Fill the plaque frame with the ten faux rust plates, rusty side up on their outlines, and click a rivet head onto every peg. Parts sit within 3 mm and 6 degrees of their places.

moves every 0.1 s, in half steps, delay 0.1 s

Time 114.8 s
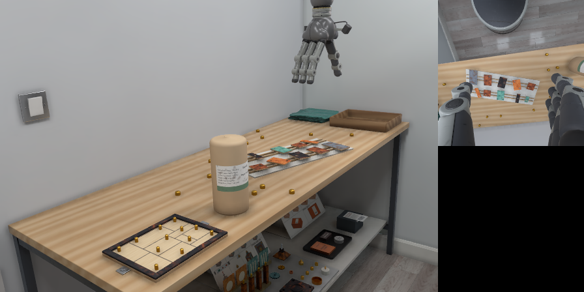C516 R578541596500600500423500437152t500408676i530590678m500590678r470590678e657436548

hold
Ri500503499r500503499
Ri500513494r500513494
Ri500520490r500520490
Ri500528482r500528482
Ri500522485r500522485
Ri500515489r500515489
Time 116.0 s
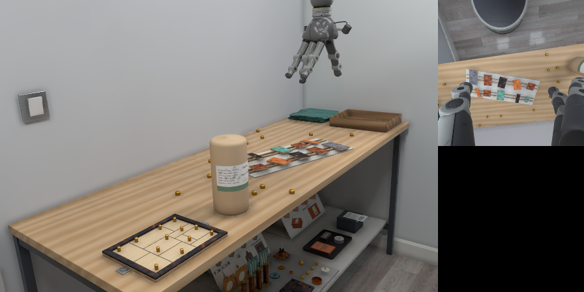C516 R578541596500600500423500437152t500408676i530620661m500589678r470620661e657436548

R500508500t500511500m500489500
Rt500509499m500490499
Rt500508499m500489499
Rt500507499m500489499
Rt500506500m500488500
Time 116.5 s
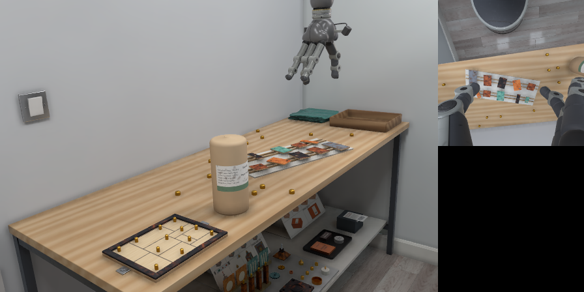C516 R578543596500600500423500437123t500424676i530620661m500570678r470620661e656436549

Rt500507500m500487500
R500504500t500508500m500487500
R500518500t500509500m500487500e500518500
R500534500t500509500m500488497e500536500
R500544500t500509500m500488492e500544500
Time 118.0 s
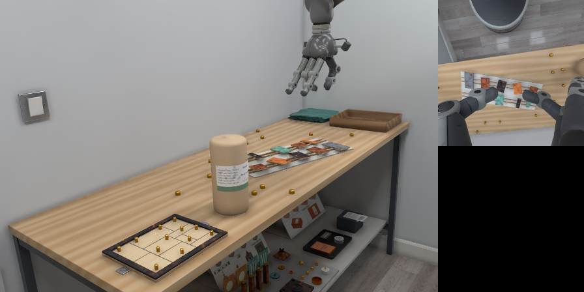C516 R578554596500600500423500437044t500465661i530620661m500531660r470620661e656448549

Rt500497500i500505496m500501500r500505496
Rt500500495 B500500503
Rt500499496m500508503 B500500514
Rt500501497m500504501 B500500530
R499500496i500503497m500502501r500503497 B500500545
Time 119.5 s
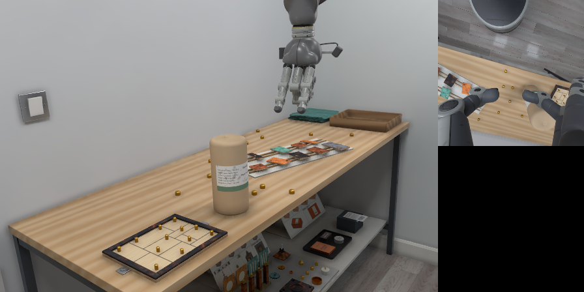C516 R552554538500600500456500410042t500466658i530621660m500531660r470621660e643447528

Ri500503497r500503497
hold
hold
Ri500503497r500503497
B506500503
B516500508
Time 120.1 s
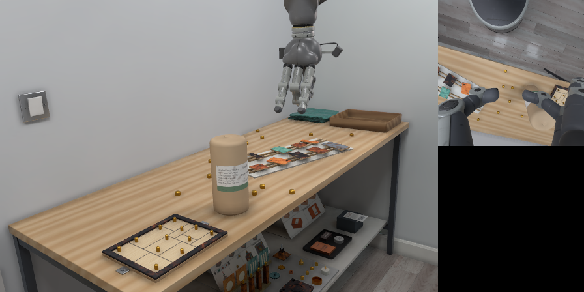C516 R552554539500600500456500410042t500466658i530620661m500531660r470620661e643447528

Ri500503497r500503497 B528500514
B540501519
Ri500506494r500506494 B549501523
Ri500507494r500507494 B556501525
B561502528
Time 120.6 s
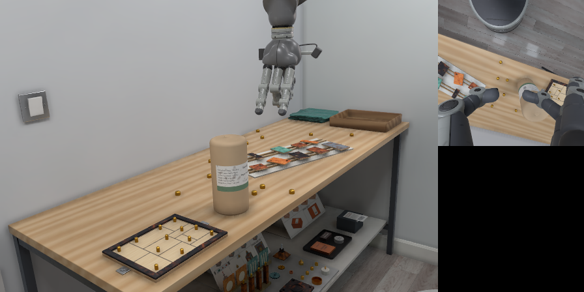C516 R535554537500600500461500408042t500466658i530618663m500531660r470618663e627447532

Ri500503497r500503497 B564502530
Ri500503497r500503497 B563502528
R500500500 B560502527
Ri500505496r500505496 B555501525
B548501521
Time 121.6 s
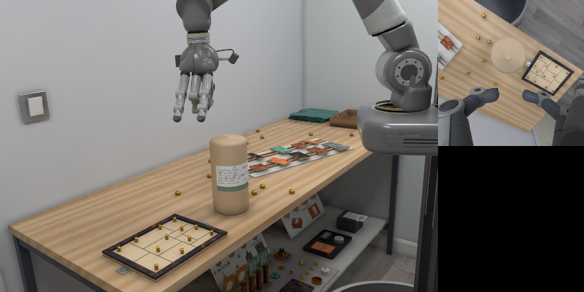C516 R483554529500600500477500403042t500466658i530625657m500531660r470625657e574448539

hold
hold
hold
hold
R506500514500504500500t500504500m500496500
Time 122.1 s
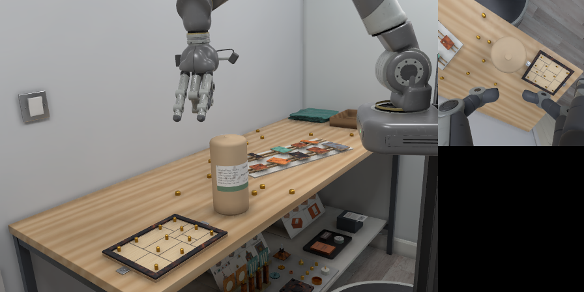C516 R484554529500600500477500403042t500466658i530625657m500531660r470625657e575447539

R514500533500506500500t500506500m500495500
R523500558500512500500m500495500
R531498581502518501500t500504500m500495500
R538498600502520501500t500503500m500495500
R546500610502522501500
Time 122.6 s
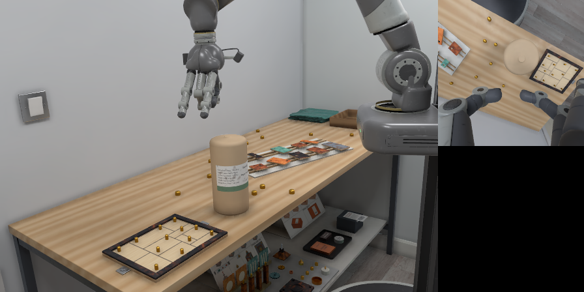C516 R489554544500600501466500406030t500472658i530625657m500525660r470625657e581445542

R546500617502524501500t500503500
R546500617502524501500t500500499m500498499
R545500614502524501500t500504498i500496503m500492496r500496503
R545500614504524501500t500500499i500499500m500498499r500499500
R545500614504524501500t500504499i500496503m500494498r500496503
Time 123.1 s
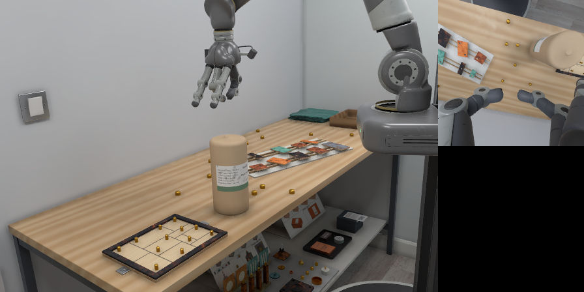C516 R501554572499600502448501415023t500474657i530624658m500521659r470624658e587443546

R547500615502524501500t500501501i500503498m500504502r500503498
R546500617501524502500
R544500616501524502500
R545504612504524501500
R545514608504524501500
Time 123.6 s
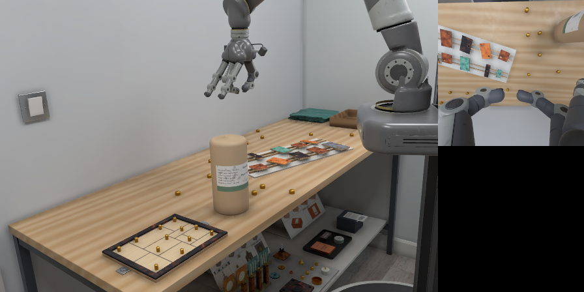C516 R514554608497600503428500431022t500476658i530625657m500521660r470625657e589444554

R536536593502520501500
R529560575502516501500
R520576553502510501500
R515578535501508502500
R510578524
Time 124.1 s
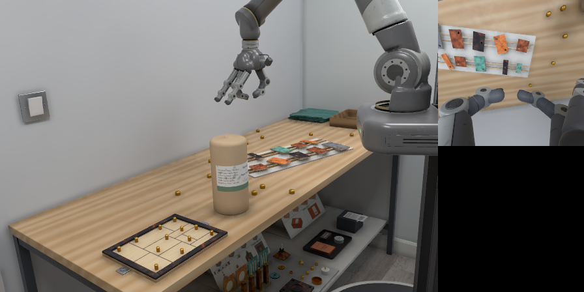C516 R523566628498600505418501442023t500476658i530625657m500522660r470625657e584448563

R506578516502504501500
R503574511
R504570509
R503568505
R503566503501502502500
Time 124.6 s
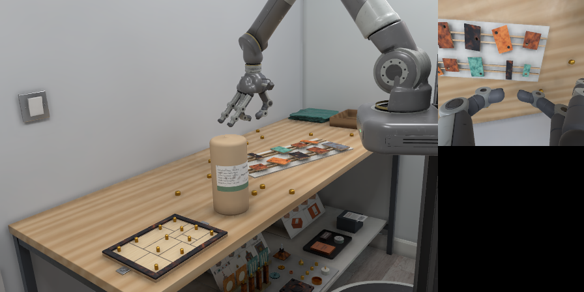C516 R525587633497600505416501445023t500476658i530625657m500522660r470625657e576455572

R501562502
R503558505
R501556502
R500552500
R500546500
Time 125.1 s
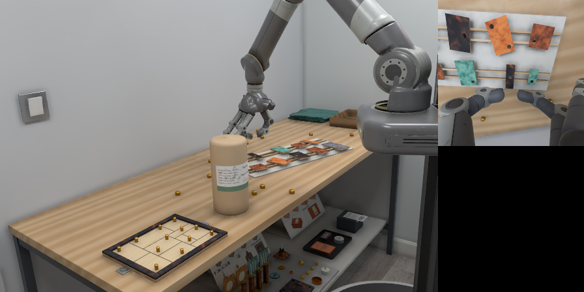C516 R525604634497600505416500446023t500476658i530625657m500522660r470625657e570462580

R500536500
R500520500
hold
hold
hold
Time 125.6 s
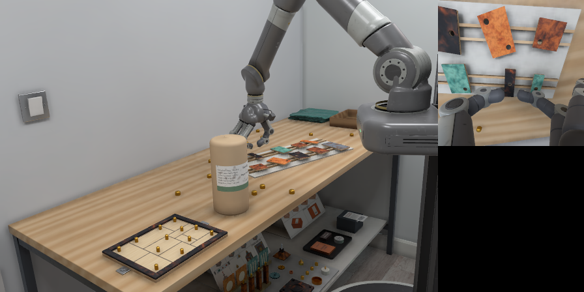C516 R525612634497600506416500446023t500476658i530625657m500522660r470625657e567466583

hold
R500508500499500498500
R499520502495502496500
R499530504493502496500
R501532504493502496500
R501526502
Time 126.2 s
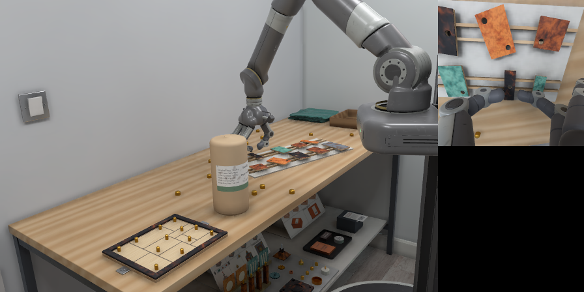C516 R525616635499600502415500447023t500476658i530625657m500522660r470625657e566470585

R501520502t500505500m500496500
R500514500
R500506500t500505500m500495500
R500502500t500504500m500495500
Rm500495500
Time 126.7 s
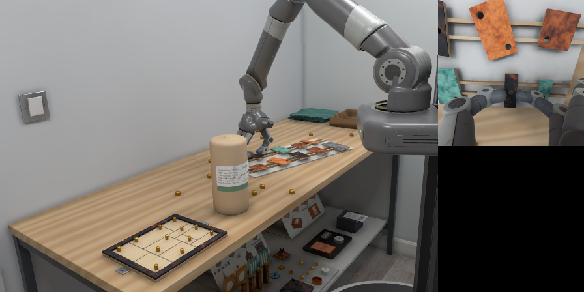C516 R525621635500600501415500447015t500480657i530625657m500518660r470625657e564473588

Rt500502501m500501500
Rt500503501
hold
R501500498t500503500
R501498498t500503500
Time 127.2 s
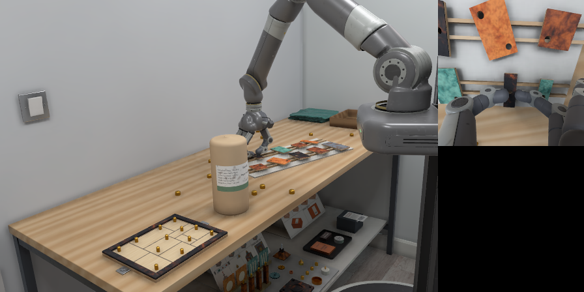C516 R525621635500600501415500447010t500484657i530625657m500518660r470625657e564473588

R500492500t500503500
R498482499t500503500
R497470497t500503500
R491460487500504500500t500503500
R470454465500510500500t500503500e492472454
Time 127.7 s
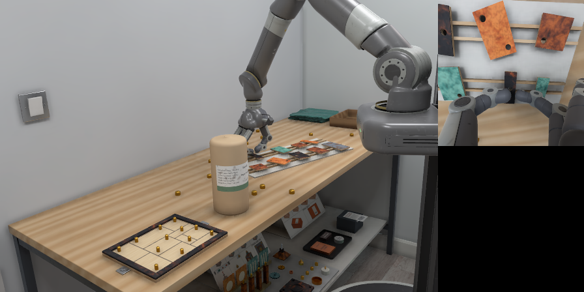C516 R525617635500600501415500447007t500488657i530625657m500518660r470625657e565471586

R448452440500518500500t500499500i500499501m500497499r500499501
R430466416500524500500t500501500i500500499m500497500r500500499
R423484406500528500500m500495500
R418496400500530500500t500502500i500501499m500496500r500501499
R416500400500528500500m500495500
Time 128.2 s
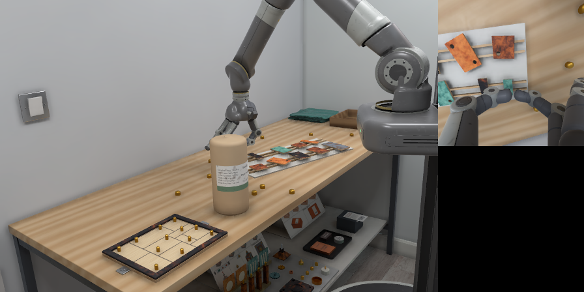C516 R510607617499600501407500464002t500490658i530622660m500515660r470622660e560465571

R416500400500528500500m500495500
R416500400500530500500m500495500
R418500400499530502500m500495500
R418500400499528502500i500501499m500498498r500501499
R418500400499528502500t500502499i500499501m500497498r500499501
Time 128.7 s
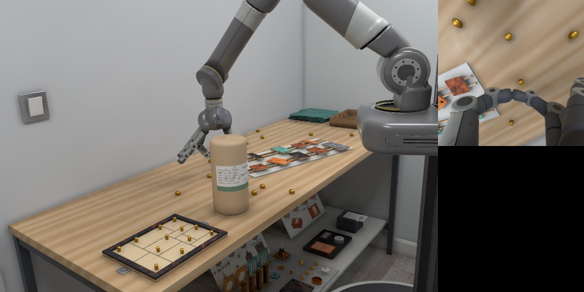C516 R485607586499600501400499495000t500490658i530622659m500510661r470622659e546470549

R420500399500528500500i500498502r500498502
R426500394499530502500i500498502r500498502e471530427
R433500390499530502500
R444500382499530502500i500498501r500498501
R455500379501530502500
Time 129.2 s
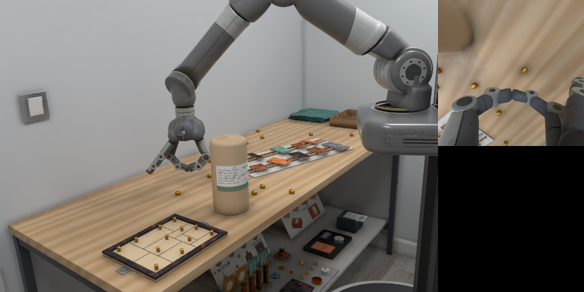C516 R466607560500600501402499520000t500491658i530620662m500510660r470620662e540477534

R471500375501528502500
R486500371499528502500t500501499m500498499
R502498374499528502500
R517500374499526502500i500505496r500505496
R524504378499524502500
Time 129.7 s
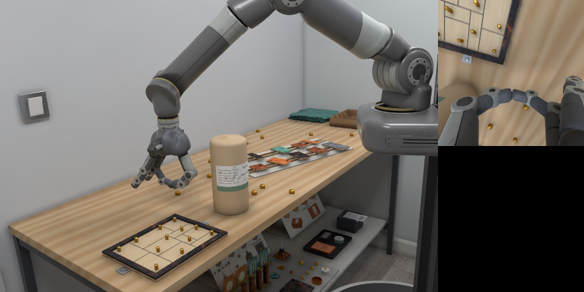C516 R459607526499600502412498547000t500491658i530613666m500511660r470613667e540481513

R525510389499522502500
R522522406500518500500
R519534426500514500500
R510540455498508499500
R503536480e494522484
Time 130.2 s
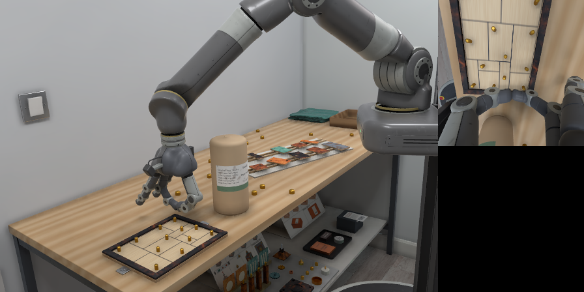C516 R466612497499600503422497563000t500491658i530615665m500511660r470615665e545483496

R501522496
hold
hold
hold
hold
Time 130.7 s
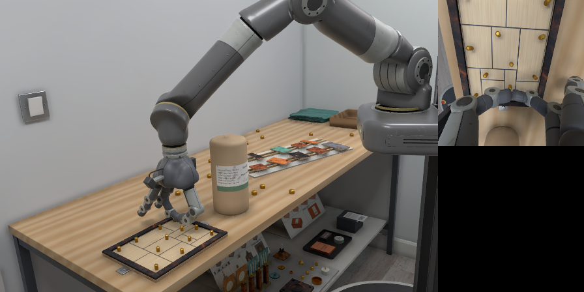C516 R466617495499600502423498564000t500491658i530615665m500511660r470615665e544486494

Rt500501499
R499492504t500499500i500505496m500500499r500505496
R498476508t500493500m500505499r500508493
R494464529500496500500t500486502i500505496m500511500r500509492
R488458559500488500500t500485500i500505496m500512500r500509492
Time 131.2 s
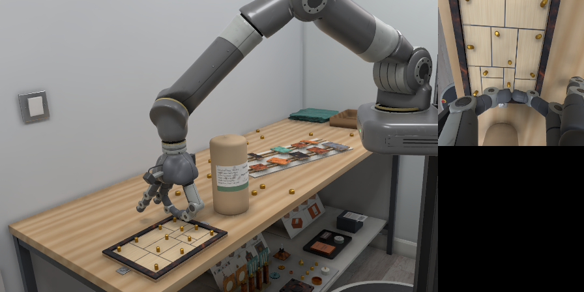C516 R466614496499600502423498563002t500488658i530617663m500513660r470617663e545485495

R479464590500482500500t500489500i500505496m500508501
R474478613500478500500t500495499i500505495m500504500r500505496
R478492623501476498500m500501500r500504496
R483498626501474498500r500502498
R495500627500472500500
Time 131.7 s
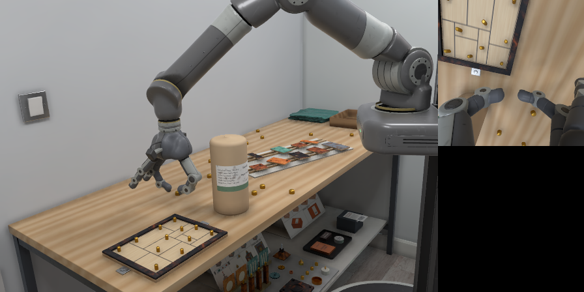C516 R460607524499600502412498547024t500475657i530623658m500523660r470624658e541480510

R508500629500472500500
R523498627501472498500
R536498624501470498500
R548500617498470499500
R560500612498470499500e519474566
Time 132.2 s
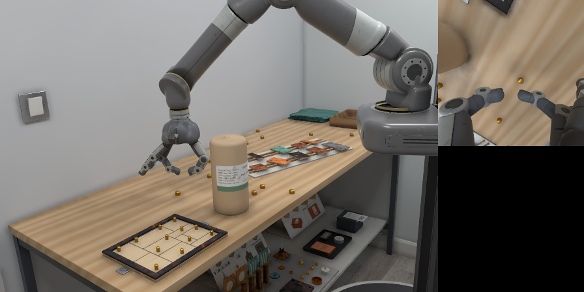C516 R466607559499600501402499520024t500475658i530624657m500523660r470625657e539477531

R569500609500472500500e524474561
R575500602500472500500
R580500599501472498500
R582498600501472498500
R583500598501470498500
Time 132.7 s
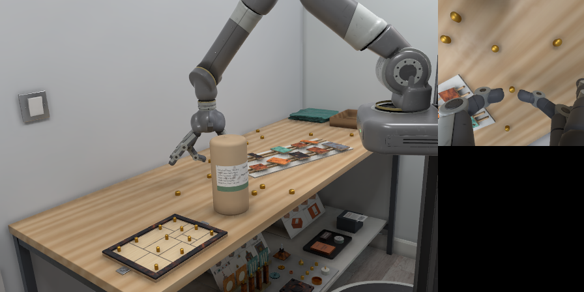C516 R488607590499600500401499490024t500475658i530624657m500523660r470625657e549469554

R583500598501470498500
R583500598501472498500
R581500597500472500500
R581500597498472499500
R577504594499474498500
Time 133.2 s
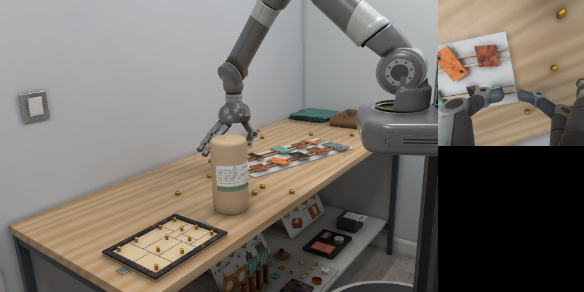C516 R508607615499600500407499464024t500475658i530624657m500523660r470625657e558466569

R570512584501476498500
R559522571500478500500
R543530554500486500500
R523534529500494500500
R508526508
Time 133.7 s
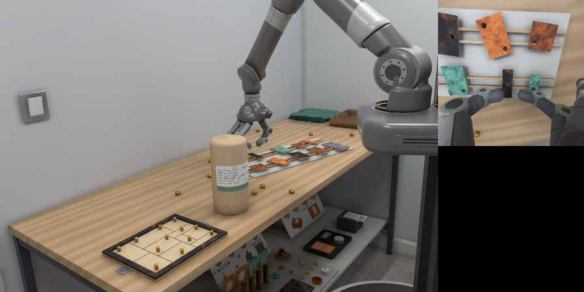C516 R524613634500600499415499447024t500475658i530624657m500523660r470625657e566468584

R502512501502498501500
hold
hold
R502510501501502498500
R502520501
